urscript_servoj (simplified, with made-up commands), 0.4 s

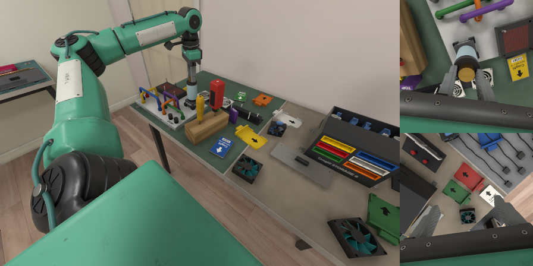R joints 141 47 -127 89 -58 94 72, 583 -346 284, 0 0 -100, -64 -77 0, 96. L joints 123 69 -112 89 101 -99 -8, 565 523 174, 0 0 -100, 44 90 0, 33. Torso joints 482. Base. Camera 114 56 474, 51 48 -71, 68 -73 0
right: servoj([2.4589, 0.8169, -2.2203, 1.5598, -1.0129, 1.6424, 1.2637])
right: rq_move(33)
left: servoj([2.1476, 1.2067, -1.9597, 1.5479, 1.7634, -1.7265, -0.1425])
left: rq_move(179)
set_torso([0.482])
set_base([0.000, 0.000, 0.0000])

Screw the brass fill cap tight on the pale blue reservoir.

right: servoj([2.4592, 0.8164, -2.2200, 1.5584, -1.0123, 1.6436, 1.2632])
left: servoj([2.1785, 1.2007, -2.0016, 1.5445, 1.7769, -1.7159, 0.7540])
set_base([0.000, 0.000, -0.0002])
